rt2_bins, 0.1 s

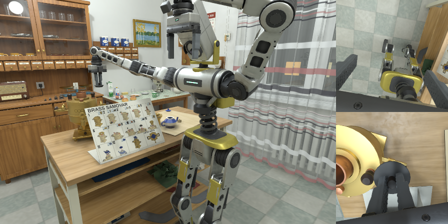R 313 -696 354, 1 0 -100, -98 -21 -1, 15. L 307 148 528, 0 0 -100, 0 -100 0, 110. Base. Camera 768 667 524, -59 -76 -27, -79 61 -1

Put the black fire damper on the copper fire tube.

0 128 128 128 128 128 128 255 128 128 128 128 128 128 0 148 128 129
